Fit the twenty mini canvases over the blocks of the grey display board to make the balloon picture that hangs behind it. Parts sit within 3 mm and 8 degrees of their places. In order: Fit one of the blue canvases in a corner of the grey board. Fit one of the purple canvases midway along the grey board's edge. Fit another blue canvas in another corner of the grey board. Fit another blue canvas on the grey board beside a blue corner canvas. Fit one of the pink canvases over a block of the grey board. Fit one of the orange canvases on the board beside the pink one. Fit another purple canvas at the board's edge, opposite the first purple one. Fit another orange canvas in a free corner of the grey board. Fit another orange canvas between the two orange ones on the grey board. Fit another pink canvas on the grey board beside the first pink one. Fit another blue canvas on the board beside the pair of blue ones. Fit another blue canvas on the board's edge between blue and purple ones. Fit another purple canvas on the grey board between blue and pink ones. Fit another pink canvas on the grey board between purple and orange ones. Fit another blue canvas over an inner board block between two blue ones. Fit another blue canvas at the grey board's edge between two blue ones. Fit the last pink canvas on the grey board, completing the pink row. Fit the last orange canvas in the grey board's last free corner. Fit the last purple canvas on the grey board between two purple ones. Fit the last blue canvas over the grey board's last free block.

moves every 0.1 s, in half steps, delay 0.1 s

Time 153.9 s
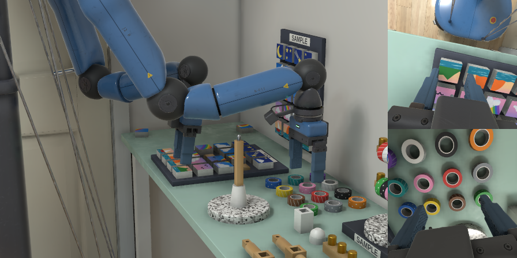C515 R565625606500600500533500406094e486578603 L492627646487599495464500593046e432584688

L495494595502432498500
L493502613502418498500
L489502623503410497500
L482500625505408497500
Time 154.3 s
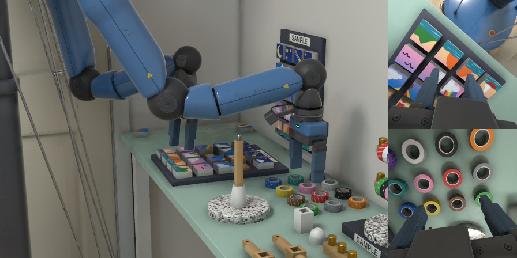C515 R565625606500600500533500406094e486578603 L490625667493599490421500561046e423587697

L478500624506408499500
L474500623506406499500
L470502624506406499500
L464502623506408501500
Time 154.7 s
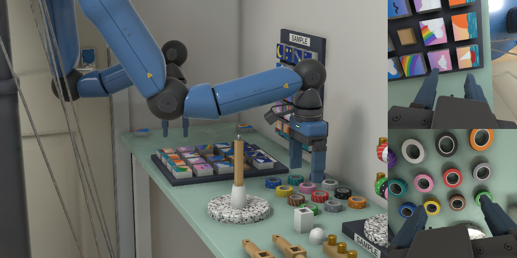C515 R565625606500600500533500406094e486578603 L485625695501600491400500495046e409589703

L459500620507408504500
L453500619507406504500
L449500618505406503500
L445502617505408505500
